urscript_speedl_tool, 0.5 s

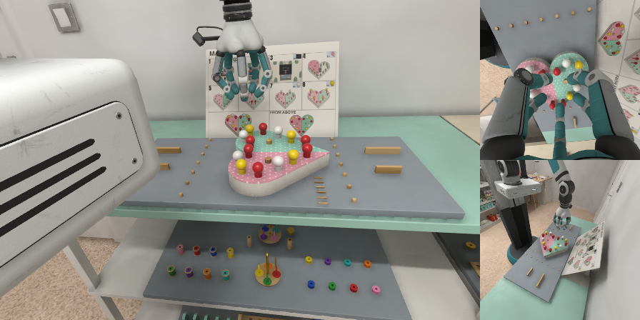R -4 173 599, 1 100 1, 95 -1 32, 49, tips 0 -33 147, 31 -10 146, 19 26 147, -19 27 147, -31 -10 146. Base. Camera 1179, -4 52 85, 100 8 0

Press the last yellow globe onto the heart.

speedl(in_tool([-0.014, -0.007, -0.013, 0.01, 0.00, 0.00]), a=5)
rq_move(174)
set_thumb([0.000, 0.000, 0.000])
set_index([0.000, 0.000, 0.000])
set_middle([0.000, 0.000, 0.000])
set_ring([0.000, 0.000, 0.000])
set_little([0.000, 0.000, 0.000])
set_base([0.000, 0.000, 0.000])
